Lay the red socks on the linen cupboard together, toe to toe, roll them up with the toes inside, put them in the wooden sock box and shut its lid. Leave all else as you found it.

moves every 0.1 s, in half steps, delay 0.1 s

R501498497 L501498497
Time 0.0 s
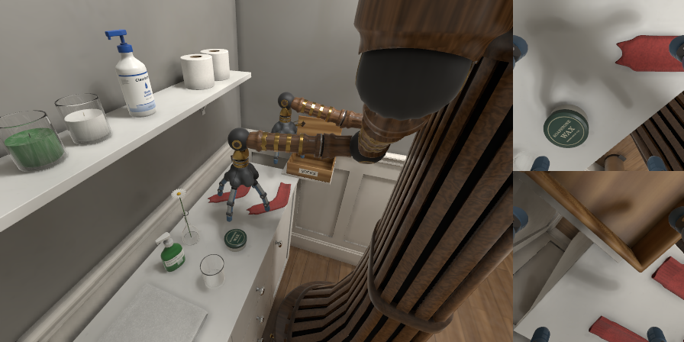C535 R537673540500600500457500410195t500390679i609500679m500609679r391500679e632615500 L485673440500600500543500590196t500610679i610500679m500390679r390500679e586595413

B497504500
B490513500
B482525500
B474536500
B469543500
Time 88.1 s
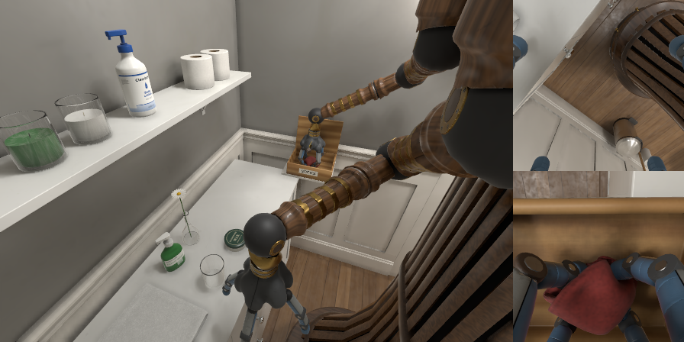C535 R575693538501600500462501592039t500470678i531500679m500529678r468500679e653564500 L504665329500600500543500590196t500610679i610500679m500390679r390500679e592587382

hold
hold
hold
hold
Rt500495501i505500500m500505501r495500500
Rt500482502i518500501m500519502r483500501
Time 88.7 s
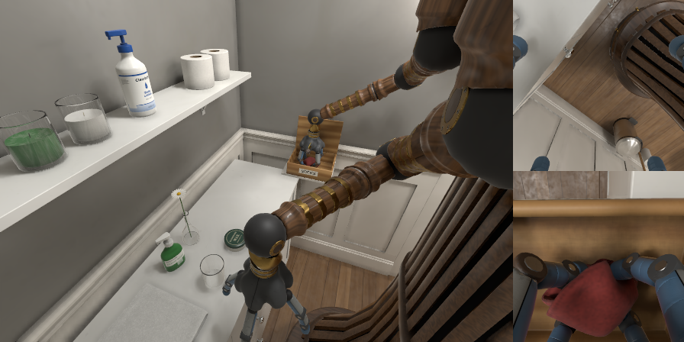C535 R575693538500600500462500592041t500469679i531500679m500530678r468500679e653564500 L504665329500600500543500590196t500610679i610500679m500390679r390500679e592587382

Rt500471500i530500500m500531501r471500500
Rt500472500i529500500m500530500r473500500
Rt500482499m500523499
Rm500510499
Ri503500500m500503500
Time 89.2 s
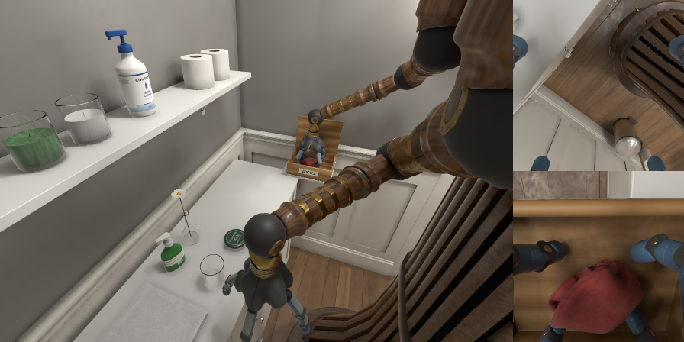C535 R575693538501600500462500592106t500437679i562500679m500563679r438500679e653564500 L504665329500600500543500590196t500610679i610500679m500390679r390500679e592587382

hold
R501482497r499500500
R502462496e509474506
R503448498e511468507
R501444497e513468506
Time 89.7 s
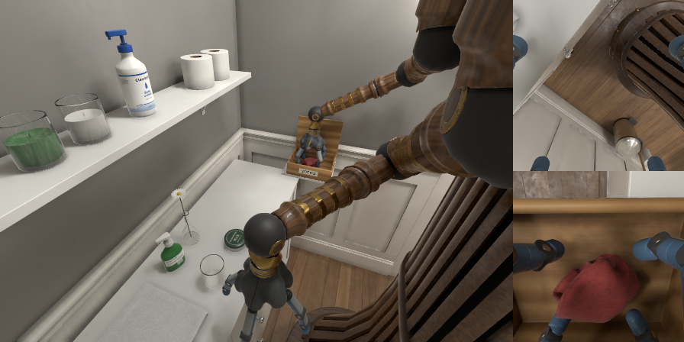C535 R575688538500600500462500592108t500436679i564500679m500564679r436500679e654561501 L504665329500600500543500590196t500610679i610500679m500390679r390500679e592587382

R500444496e511466507
R501446494
R499442491503500498500
R498438485511500495500
R497434476521500492500
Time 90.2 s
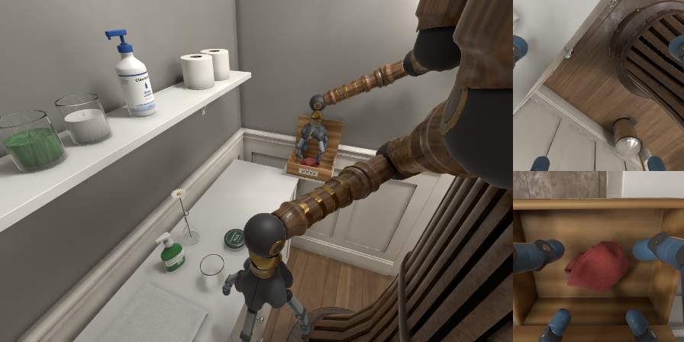C535 R575671536502600504462497592108t500436679i564500679m500564679r436500679e660550502 L504665329500600500543500590196t500610679i610500679m500390679r390500679e592587382

R497430469528500488500
R497428464531500485500e491454515
R495428465532500487500e484456517
R494434468529500487500
R495442470525500487500
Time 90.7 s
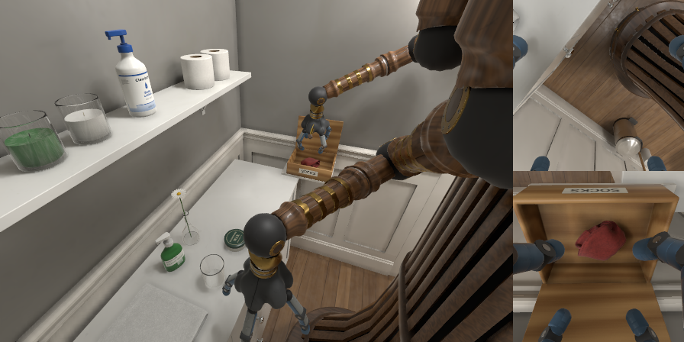C535 R574652529513594532460475588108t500436679i564500679m500564679r436500679e658538505 L504665329500600500543500590196t500610679i610500679m500390679r390500679e592587382

R498462478516500492500
R501484490
hold
R502498499502500499500
hold
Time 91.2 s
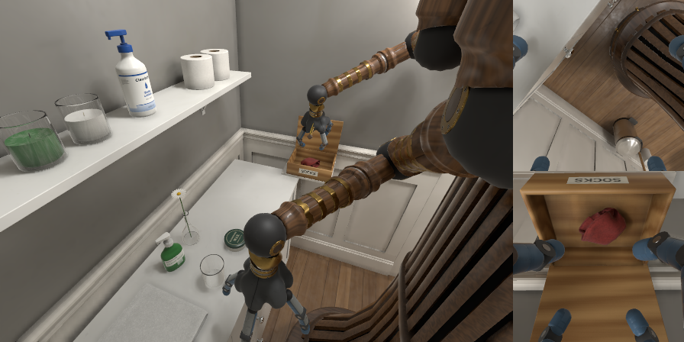C535 R574647527516591539459470586108t500436679i564500679m500564679r436500679e656537506 L504665329500600500543500590196t500610679i610500679m500390679r390500679e592587382

hold
R508482514510500494500t500501500i499500500m500499500r501500500
R517466534520500490500t500507500i493500500m500493500r507500500
R519458542524500490500t500512500i488500500m500488500r512500500e483470511
R520456544527500490500t500512500i488500500m500488500r512500500
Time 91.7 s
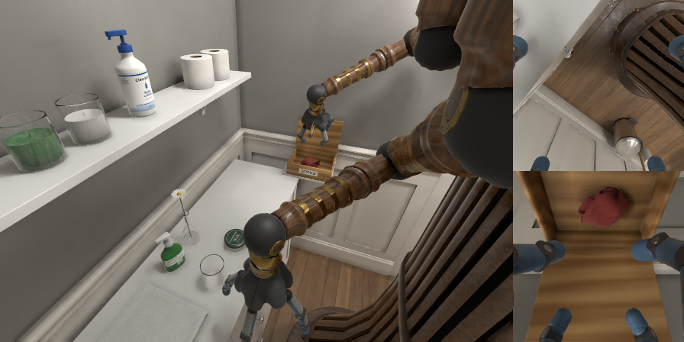C535 R576642533520586548458464583102t500440679i561500679m500561679r439500679e654535507 L504665329500600500543500590196t500610679i610500679m500390679r390500679e592587382

R521456546529500489500t500513500i487500500m500488500r513500500
R521460546528500488500t500502499i497500499m500497499r503500499
R521470546520500490500t500505498i492500498m500492498r508500498e492482505
R521484546511500495500t500503500i496500500m500496500r504500500e498482501
R521494546t500503500i497500500m500497500r503500500
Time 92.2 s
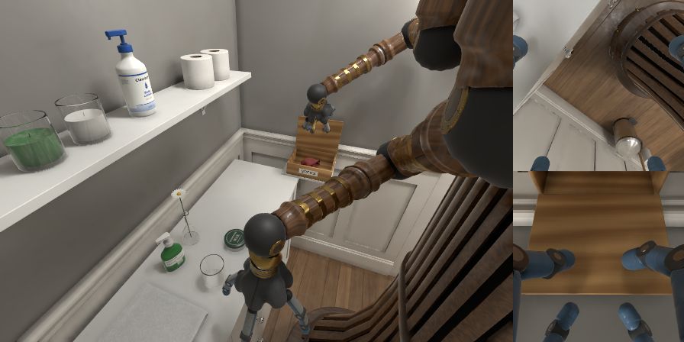C535 R582632547527572565454451574076t500452678i547500678m500548678r453500678e651528509 L504665329500600500543500590196t500610679i610500679m500390679r390500679e592587382

R522500543t500504500i494500499m500495499r506500499
R517510532t500499500i501500500m500501500r499500500
R510520520t500502499i496500499m500496499r504500499
R505524508t500500501i502500501m500501501r498500501
R503526501t500502500i498500500m500498500r502500500e492516503
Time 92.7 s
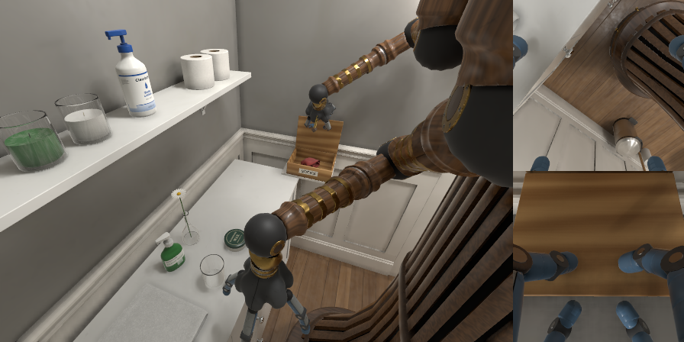C535 R586636557527571565453450573068t500456678i543500678m500544678r457500678e654529508 L504665329500600500543500590196t500610679i610500679m500390679r390500679e592587382

R502528499t500504499i494500498m500494498r506500498
R500526500t500499501i501500501m500501501r499500501
R501514497t500498501m500502501r497500501
R502502496
hold
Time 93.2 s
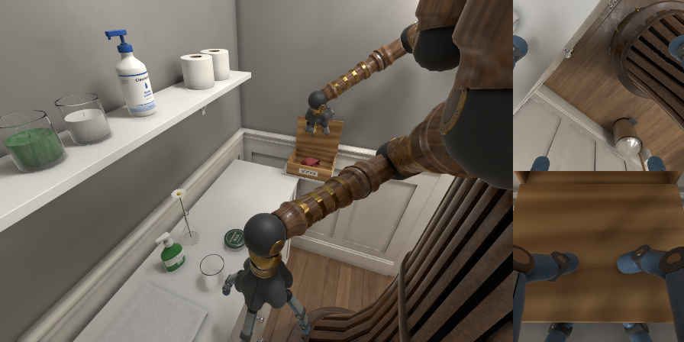C535 R586642557527571565453450573068t500456679i543500679m500544678r457500679e652532509 L504665329500600500543500590196t500610679i610500679m500390679r390500679e592587382

R502498496i501500500
R500498493
R491498475
R482498452e486514504
R476498439e478516507
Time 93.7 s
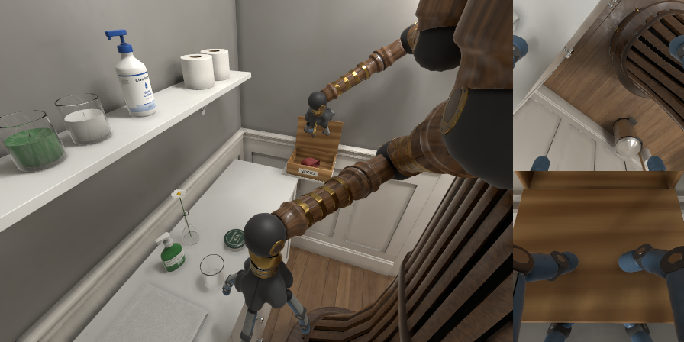C535 R585642554527571565453450573070t500455679i545500679m500544679r455500679e652533509 L504665329500600500543500590196t500610679i610500679m500390679r390500679e592587382

R476500439e478518507
R476504439e480524505
R477510441e475528506
R479518443e473534505
R480524444e472540504
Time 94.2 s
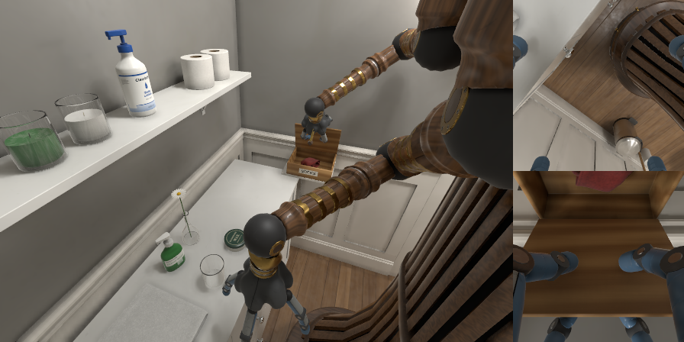C535 R578645536527571566453450573070t500455679i545500679m500544679r455500679e645540510 L504665329500600500543500590196t500610679i610500679m500390679r390500679e592587382

R482534448e471544502
R484540456
R485544460
R487548464
R489550467e474542495
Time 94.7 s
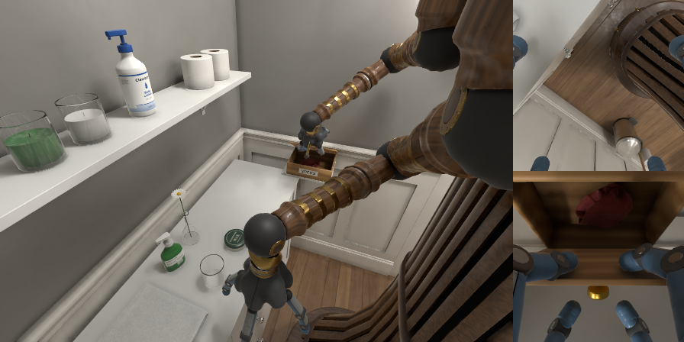C535 R574655526527571565453450573070t500455679i545500679m500544679r455500679e639550510 L504665329500600500543500590196t500610679i610500679m500390679r390500679e592587382

R492548472
R495540480
R497530488t500501499
R498524489
R497522488
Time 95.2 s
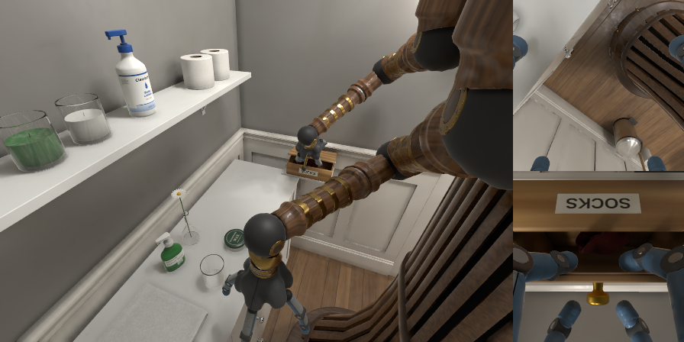C535 R571667521527570566453450573070t500455679i545500679m500544679r455500679e633561508 L504665329500600500543500590196t500610679i610500679m500390679r390500679e592587382

R495520484
R494516483
R493514478t500501500
R493514478e483514496
R493516478e483514496
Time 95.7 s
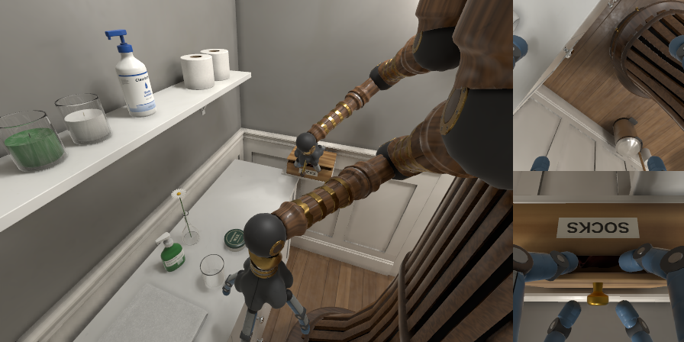C535 R570673516527570566453450573070t500455679i545500679m500544679r455500679e630567507 L504665329500600500543500590196t500610679i610500679m500390679r390500679e592587382

R495514480e488516496
R496508486
R499500494
hold
hold
R495494480t500499500
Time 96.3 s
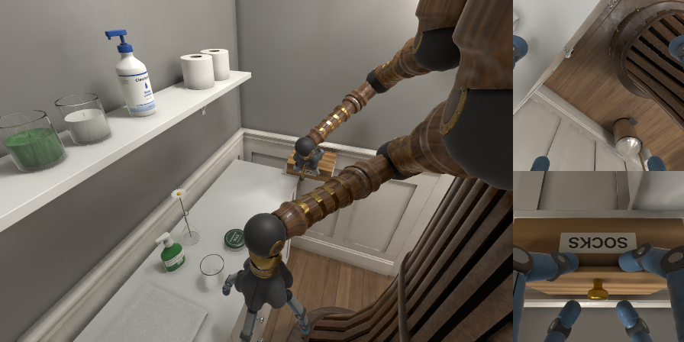C535 R569675514527571565453450573069t500456679i545500679m500544679r455500679e628569506 L504665329500600500543500590196t500610679i610500679m500390679r390500679e592587382

R486488462498500501500
R483470454490500504500
R484452456484502508500e518480506
R483436454478502509500e530466510
R483430454471500511500
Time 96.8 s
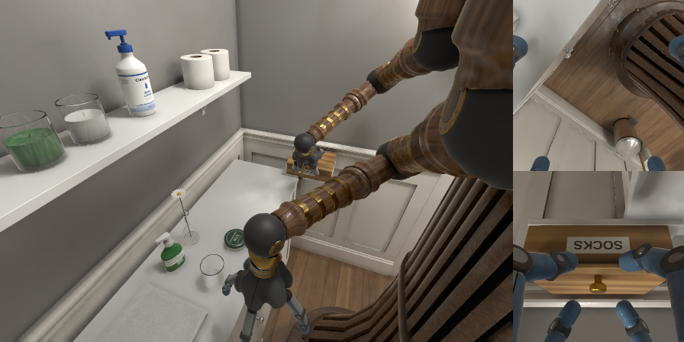C535 R565669505525576560455454577070t500455679i545500679m500544679r455500679e629569506 L503665329500600500543500590196t500610679i610500679m500390679r390500679e592587382

R486434459473500510500
R489446467479500508500
R493470481487500506500
R497490492
hold
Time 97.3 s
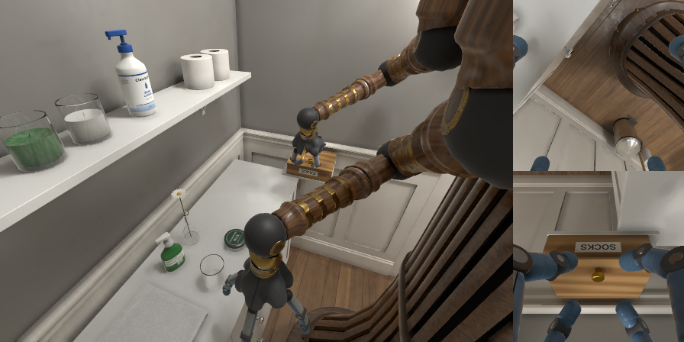C535 R561655495518588543458467585070t500455679i545500679m500544679r455500679e638562507 L504665329500600500543500590196t500610679i610500679m500390679r390500679e592587382

hold
hold
hold
hold
hold
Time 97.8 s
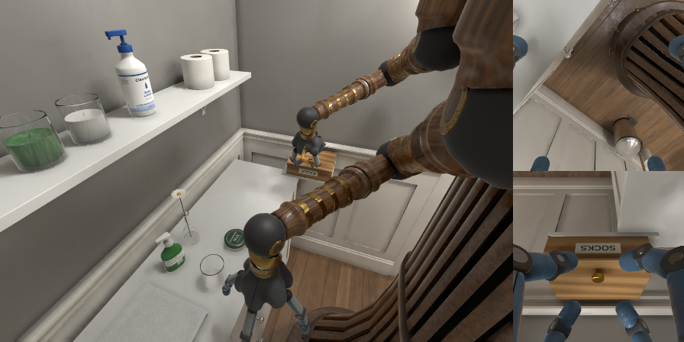C535 R561655495518588543458467585070t500455679i545500679m500544679r455500679e638562506 L504665329500600500543500590196t500610679i610500679m500390679r390500679e592587382

hold
hold
hold
hold
hold
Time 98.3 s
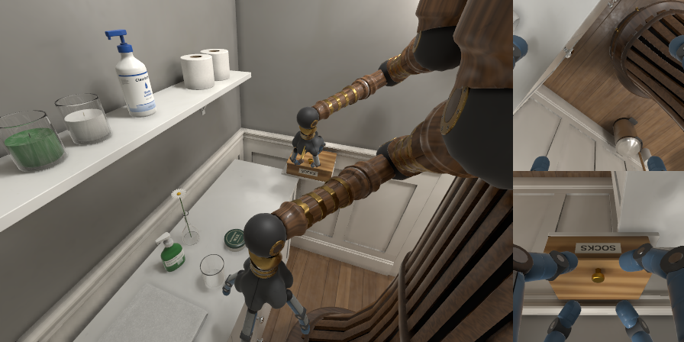C535 R561655495518588543458467585070t500455679i545500679m500544679r455500679e638562506 L504665329500600500543500590196t500610679i610500679m500390679r390500679e592587382

done
